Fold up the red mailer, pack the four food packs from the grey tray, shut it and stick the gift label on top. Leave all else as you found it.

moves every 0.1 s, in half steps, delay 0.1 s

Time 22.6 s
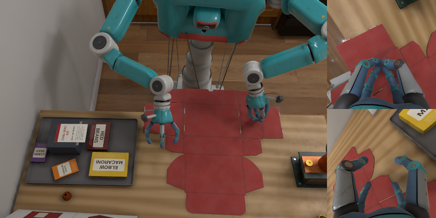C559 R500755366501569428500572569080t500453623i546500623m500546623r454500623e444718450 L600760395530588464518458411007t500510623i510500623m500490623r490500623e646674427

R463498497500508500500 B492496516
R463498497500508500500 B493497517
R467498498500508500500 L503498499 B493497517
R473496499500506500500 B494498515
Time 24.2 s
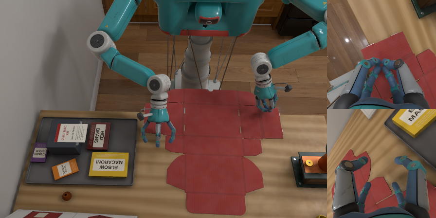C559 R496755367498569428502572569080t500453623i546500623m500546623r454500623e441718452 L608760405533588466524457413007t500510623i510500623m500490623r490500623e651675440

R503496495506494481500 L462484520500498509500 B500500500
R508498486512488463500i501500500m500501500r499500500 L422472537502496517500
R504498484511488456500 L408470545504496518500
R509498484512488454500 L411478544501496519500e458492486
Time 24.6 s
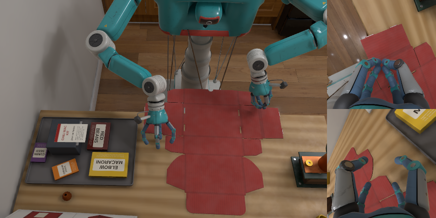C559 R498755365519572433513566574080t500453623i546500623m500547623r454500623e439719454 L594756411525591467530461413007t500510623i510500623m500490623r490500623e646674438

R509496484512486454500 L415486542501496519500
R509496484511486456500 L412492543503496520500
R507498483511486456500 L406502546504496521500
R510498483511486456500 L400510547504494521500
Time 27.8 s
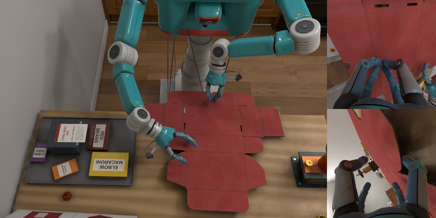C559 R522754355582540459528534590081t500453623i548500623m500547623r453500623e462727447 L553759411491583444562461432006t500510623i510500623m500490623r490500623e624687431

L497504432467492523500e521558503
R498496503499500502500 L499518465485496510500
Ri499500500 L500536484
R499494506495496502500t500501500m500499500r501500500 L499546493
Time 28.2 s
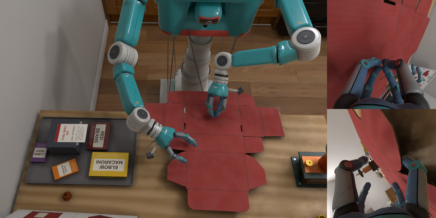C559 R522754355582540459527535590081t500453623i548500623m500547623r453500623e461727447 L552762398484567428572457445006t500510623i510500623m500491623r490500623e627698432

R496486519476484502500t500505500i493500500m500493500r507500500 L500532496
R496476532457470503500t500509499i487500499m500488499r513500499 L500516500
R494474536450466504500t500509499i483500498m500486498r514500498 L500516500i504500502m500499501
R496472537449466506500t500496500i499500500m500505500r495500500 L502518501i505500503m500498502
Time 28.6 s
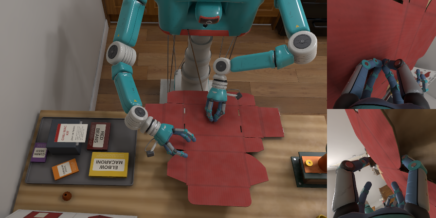C559 R521751360587534464513555583067t500459623i546500623m500539623r461500623e458730450 L552766397484567427572457445005t500510623i506500621m500492622r490500623e627700432

R496470544451464509500 L503518499i506500504m500497502
R496470548455466516500t500496501i498500500m500508501r492500501 Li507500504
R496474548459470516500t500497500i497500499m500506500r494500500 Li508500504m500496502
R495480545464472515500t500497500m500505500r495500500 Li509500504m500496503
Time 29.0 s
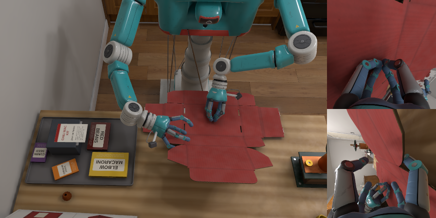C559 R521745370592531475488581558076t500455623i552500623m500545623r456500623e452732453 L552766397484567427571457445005t500510623i506500621m500492622r490500623e627700432

R493488549465470513500m500504500r496500500 Li510500505m500495503
R491492557463468514500t500495500i496500500m500505500r495500500 Li511500505
R490496563463466514500 Li512500505m500494503
R491498566462466515500t500495500i497500501m500505500r495500500
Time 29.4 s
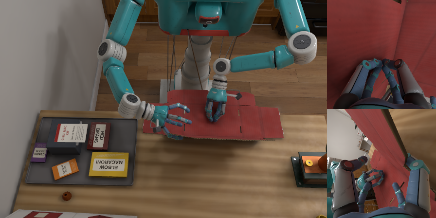C559 R519743382592536487468591528086t500450623i554500623m500550623r450500623e446733457 L552767397484567427571457445005t500510623i506500622m500492622r490500623e627701432

R491500566459468516500r496500500 Li513500505m500494503
R492504560461474513500e472518530 Li514500505m500493503
R495502534476486507500 Li515500505
R499500511i495500500
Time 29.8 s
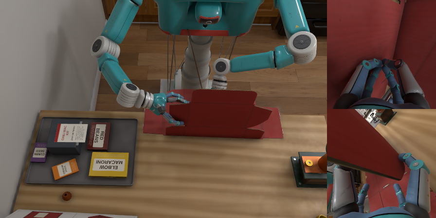C559 R517744395590544495456590494093t500446623i556500623m500553623r446500623e440735462 L552767397484567427571457445005t500510623i506500622m500492623r490500623e627701432

Ri495500500 Li516500505m500492503
Lm500493503
R500500504497498501500t500497500i498500501m500503500r497500500 Li517500506
R497516526480488503500 Li517500506m500492503
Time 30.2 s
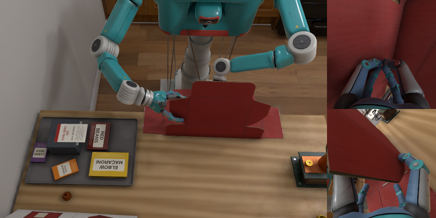C559 R517744396590544495456589491095t500446623i555500623m500554623r446500623e440736463 L552767397484567427572457445006t500510623i507500622m500491623r490500623e627701432

R492532548462480506500t500496500i500500501m500504500r496500500 Li518500506
R490542554458478509500t500497500m500504500r497500500
R493540546466482508500t500497500i499500500r497500500 Li519500506
R495528529478488506500
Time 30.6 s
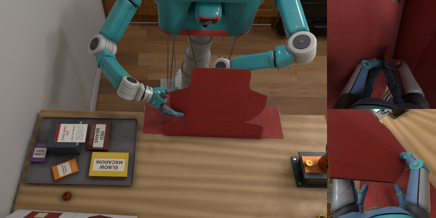C559 R516751406588548495454581463103t500442623i559500624m500558624r442500623e435741471 L552767397484567427572457445006t500510623i507500622m500491623r490500623e627701432

R498516515489492503500i498500500 Li520500506m500492503
R499506506 Li521500506
R500500500t500502500i498500501
R502486488510504499500t500506500i492500501m500495500r506500500 Li521500507
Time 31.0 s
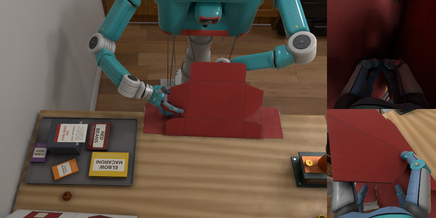C559 R515755409587549496455577455104t500441623i561500623m500559624r441500623e434742473 L552767397484567427572457445007t500510623i508500622m500490623r490500623e626701432

R506472473521512496500t500511501i484500502m500487501r514500501 Li522500507
R509460455534520492500t500518499i472500499m500474499r526500499 Lm500492503
R510452441544524490500t500518499i471500498m500473498r527500498 Li523500507
R510460437549524491500t500516498i474500497m500476497r524500497
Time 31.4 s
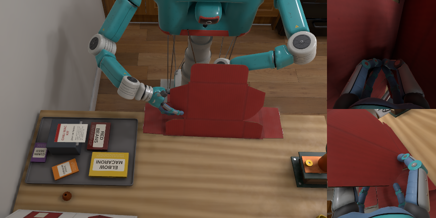C559 R517748401589546495455586476073t500455624i546500624m500542624r458500624e438737465 L552767397484567427572457445007t500510623i508500622m500490623r490500623e626701432

R511474440547526490500t500490500i509500499m500513500r487500500
R513484441542528487500t500483500i517500499 Li524500507
R512490438537530486500t500495501i508500500m500508501r491500501
R507494438537530486500t500499499i507500499m500506499r494500499 Lm500493503
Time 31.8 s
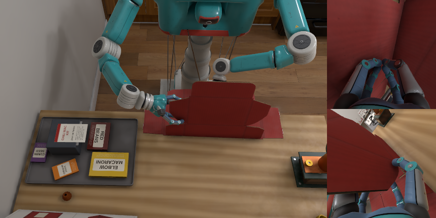C559 R519743386592538490464591519081t500450623i549500623m500545624r455500624e445733458 L552767397484567427572457445007t500510623i508500622m500490623r490500623e626701432

R503498442535530487500t500502500 Li525500507
R494504444535530487500i502500500r496500500 L503508502
R487510449532526488500t500501500i497500500m500501500r498500500 L504498500505500498500
R475512470513512498500t500501500 L507486499512502500500i525500507e510474499
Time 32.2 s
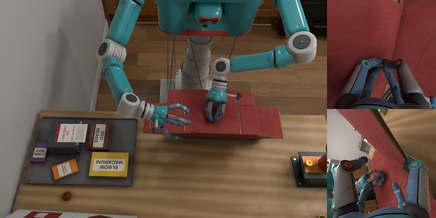C559 R518744373592533480480585549081t500453623i550500623m500547623r453500623e450732454 L552766397484568428571458444010t500510623i511500624m500486625r490500623e627700432

R464508494491498509500t500502500i496500500m500499500r501500500 L511476497522502501500m500498501e521468500
R454508509471486518500t500504500i495500500m500494500r506500500 L523480483544506504500i518500504m500504498e549488507
R448508512461478524500t500508500i490500500m500489499r512500499 L539490467566510509500i509500502m500506498e566518514
R455508511459474525500t500502500i497500500m500498500r502500500 L546494459573512513500i503500500m500505498e551540515
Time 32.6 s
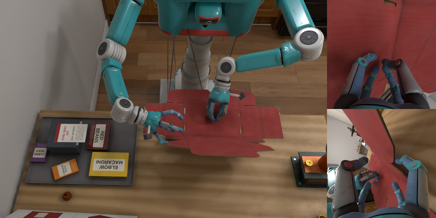C559 R510746373590539481470588536075t500456623i545500623m500544623r456500623e447729454 L555763394481583447570474434011t500510623i526500629m500486625r490500623e636698433

R469506510460474523500t500498500i501500500m500503500r497500500 L539496462566512514500i498500499e522540510
R480508512463474521500 L535496467560512515500i490500497m500502499e492532502
R485508510460472519500t500499500i501500500m500502500r498500500 L533494470557510513500i484500495
R491514509447462521500 L521500482541508509500i485500496
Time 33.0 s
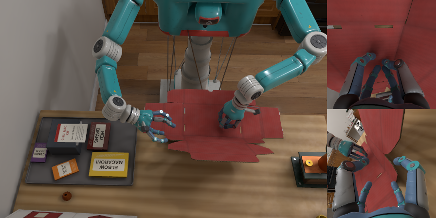C559 R503749375585550485449586496075t500456623i544500623m500544623r456500623e444727454 L565763386468595500564522426007t500510623i520500626m500490623r490500623e636705434

R491520511438452525500i499500500m500499500r501500500 L507508495523506504500i490500497
R494516510442454522500t500501500 L500514500511502501500
R498512508452460517500 L500516500504500500500
R499514506456464512500 L502518501503500499500
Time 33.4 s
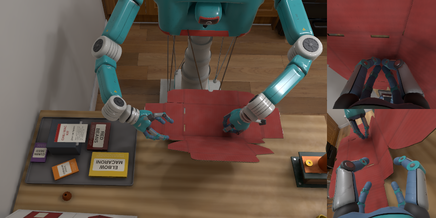C559 R501753377581558490445567450074t500456623i543500623m500543623r456500623e445726454 L565766385466593512562532428007t500510623i511500624m500490623r490500623e630707434

R500512504462466511500 L502518501
R500506504477480508500
R501500503492494502500 L500512504
Lt500503502
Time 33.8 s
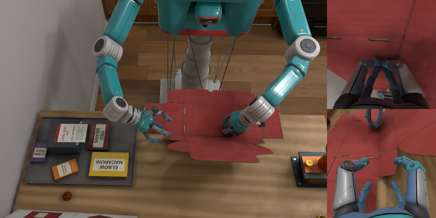C559 R501755378578561491453549427073t500457623i543500623m500543623r457500623e445726453 L566767385466593513562532428004t500508622i509500623m500490623r490500623e630708434

R500498500 Lt500504502
R503500499
R515510497 L500516504t500505503
R529518493 L500518504i502500501
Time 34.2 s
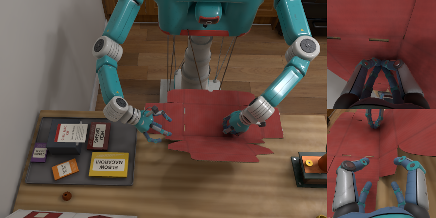C559 R502756378579561491453549426073t500457623i543500623m500543623r457500623e446727453 L566767385466593513562532428004t500508622i509500622m500490623r490500623e630708434

R541514493501500503500 L500520504t500506503
R547506499500500504500 L498522503t500507504
R540496506500500509500 Li503500502
R530488517500500512500 Lt500508505
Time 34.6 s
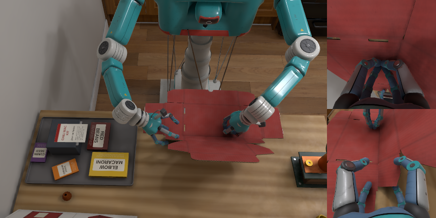C559 R512759378576564492452548426073t500457623i543500623m500543623r457500623e451727451 L566767385466593512562532428003t500507621i509500622m500490623r489500623e629708434

R521472532502500517500e480494507 Lt500509505i504500503
R518462549502500522500e472492509 Lt500510505
R527464550503500520500 Lt500511505
R539472540504500514500 Li505500503
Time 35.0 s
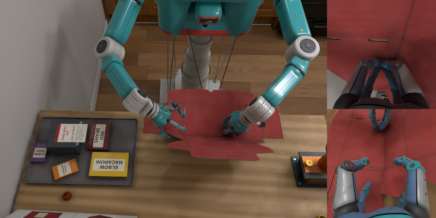C559 R516753386568573492446542427075t500457623i543500623m500546623r457500623e446725452 L566767385466593513562532428003t500507622i508500622m500490623r489500623e629708434

R546482528505498507500m500496500 Lt500512505
R548492520505498503500 Lt500513506
R553500511506498501500m500495500 Li506500504
R554506502506498501500m500495500 Lt500514506
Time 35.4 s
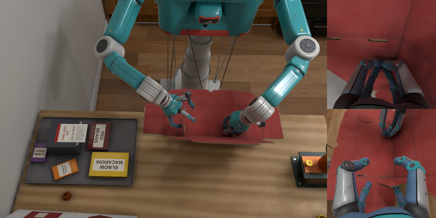C559 R528750392564577496444542428075t500457623i543500623m500545623r457500623e450724450 L566767385466593512562532428004t500507622i508500622m500490623r489500623e629708434

R551516494505498503500m500495500 Lt500515506i507500504
R548524488503498506500
R541532479504498509500 Lt500516506i508500504
R532532475504498509500
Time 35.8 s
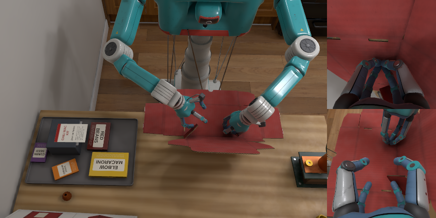C559 R537755390561579499444542429070t500457623i543500623m500541623r457500623e461723445 L566767385466593512562532428004t500507622i508500622m500490623r489500623e629708434

R521524479 Lt500517507
R507510488501500503500t500498500i502500500m500504500r498500500 Li509500504
R486492501499502502500m500505500 Lt500518507
R464472512499506502500t500497500i503500500m500508500r497500500 Lt500519507i510500504
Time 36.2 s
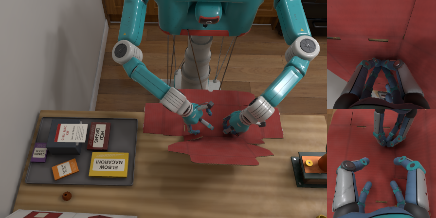C559 R540759387558582501443541429071t500456623i544500623m500540623r456500623e465722444 L566767385466593513562532428004t500507622i508500623m500490623r489500623e629708434

R433448529498510503500t500494500i506500500m500512500r493500500
R416430547497514505500t500497500i504500500m500509499r496500500
R428440563498520508500t500494500i507500500m500508500r494500500e409494536 Lt500520507i511500505
R458462575500524509500t500497500i503500500m500502500r497500500
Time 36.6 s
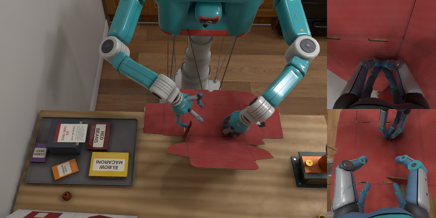C559 R526747395554584493435537434086t500452623i549500623m500551623r451500623e446720450 L566767385466593513562532428005t500508622i509500623m500490623r489500623e629708434

R491486603501532519500m500499500r498500500 L500524504
R516504631502540526500t500501500i499500500m500497500r501500500 Li511500505
R531516646501544528500t500504500i495500500m500496500r505500500e522510494 Li512500505
R538522649501548531500t500501500i499500500m500498500r501500500
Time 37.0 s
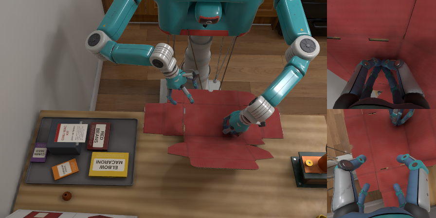C559 R526746424534592479412523458087t500450623i550500623m500551623r450500623e442721453 L566767385466593512562532428005t500508622i509500623m500490623r489500623e629708434

R539538627502546524500t500503500i495500500m500495500r504500500e575504464
R537558594504540518500t500498500i502500500m500501500r498500500e571492464
R534590567506534515500e569510479 Li513500505
R534620553506532510500t500497500i504500500m500503500r496500500e564536497
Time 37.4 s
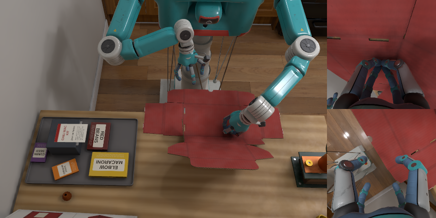C559 R532757445514596474402510484084t500451623i548500623m500549623r451500623e458722446 L566767385466593512562532428005t500508622i509500623m500490623r489500623e630708434

R529618542505524507500t500497500i504500500m500504500r496500500e551552510
R523600529503516506500m500503500
R515562515 Li514500505
R505520503500504500500
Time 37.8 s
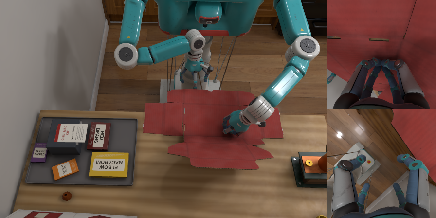C559 R538781453504597475400504500091t500448623i552500623m500552623r448500623e466732449 L566767385466593512562532428005t500508622i509500623m500490623r489500623e630708434

R501500498
Li514500505
hold
Li515500505
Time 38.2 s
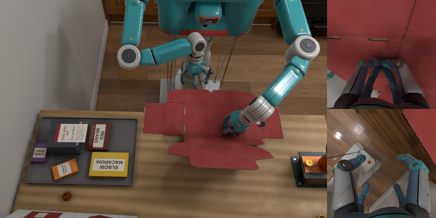C559 R538782454504597475400504501092t500447623i553500623m500553623r447500623e467732449 L566767385466593512562532428005t500509622i509500623m500490623r489500623e630708434

R499500497
R498500495
hold
hold
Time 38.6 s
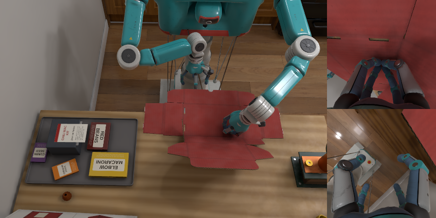C559 R538782453504597475400504501092t500447623i553500623m500553623r447500623e466732449 L566767385466593512562532428005t500509622i510500623m500490623r489500623e630708434

Lt500519508
hold
R501502494t500494500i506500500m500506500r494500500
R504512481493500501500t500485500i514500500m500514500r486500500 Li514500505
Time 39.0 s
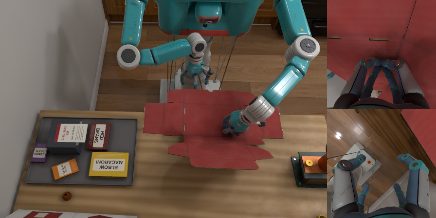C559 R538782453504597475400504501094t500446623i554500623m500554623r446500623e466732449 L566767385466593512562532428005t500508623i511500623m500490623r489500623e630708434

R505514475488500500500t500495500i505500500m500505500r495500500 Li513500505
R502496480t500491500i509500500m500509500r491500500
R501466487t500491500i511500500m500511500r489500500 Lt500519506
R500428488t500491500i513500499e504456477 Li512500505
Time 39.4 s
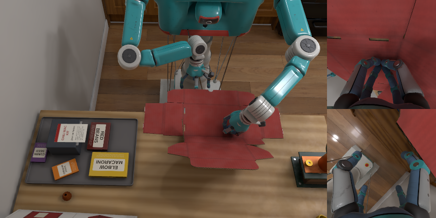C559 R539782449504595470400504501115t500436624i562500624m500564624r436500624e467731448 L566767385466593512562532428005t500508623i511500623m500490623r489500623e630708433

R500410484502498501500t500494499i512500497e503428465
R497416473504496500500i510500497e497426469
R495432460506494501500i510500496e488444480
R494448449508492502500i510500496 Li512500506
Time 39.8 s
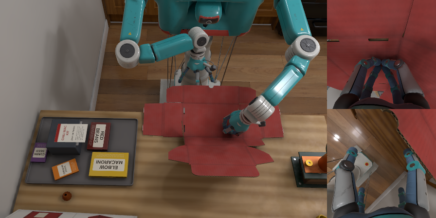C559 R538765444504596473400504498126t500427623i571500625m500573623r427500624e466717442 L565766385466593512561532428006t500509623i511500623m500490623r489500623e629707433

R494460444508492502500 L502530505
R493474446506494501500i509500496
R495484447506494501500i510500495 Lt500517506
R495492447506494501500i513500493 Li512500505
